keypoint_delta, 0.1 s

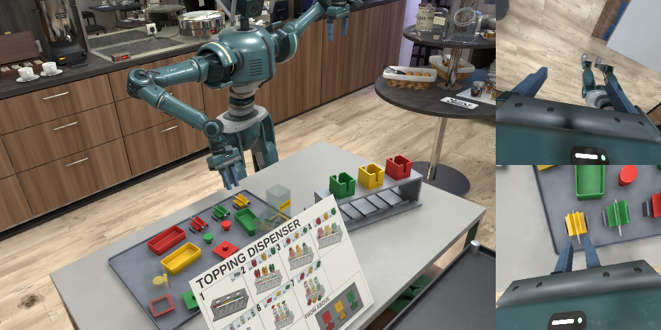R -99 758 1172, 25 92 -31, -77 -1 -64, 21. L 363 401 1768, 0 100 0, -64 0 -77, 110. Base. Camera 831, -3 50 86, 100 6 0

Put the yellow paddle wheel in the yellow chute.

R501525500498500502498500501 L500500500 B500500500
